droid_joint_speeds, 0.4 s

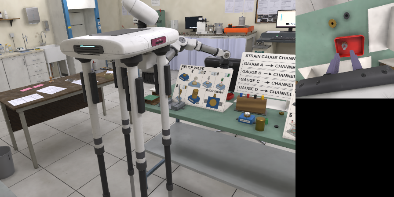R joints 2 118 130 69 46 69 -47, 797 -295 114, 0 0 -100, -8 -100 0, 30. Torso joints 674. Base. Camera -995 -805 696, 77 53 -35, 54 -84 -7

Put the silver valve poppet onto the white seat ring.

[-0.05, -0.15, -0.10, 0.02, 0.19, -0.04, -0.08, 0.72, -0.003, 0.000, 0.000, 0.000]
